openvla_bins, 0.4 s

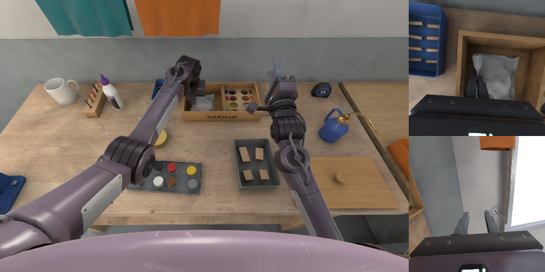R 213 -205 564, -1 -92 40, 0 -40 -92, 35. L -51 -151 804, 0 36 93, 100 0 0, 3. Base. Head 0 56. Camera 619, 0 -56 -83

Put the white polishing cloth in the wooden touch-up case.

128 128 128 128 128 128 82 127 129 130 126 128 128 42 128 128 128 128 128
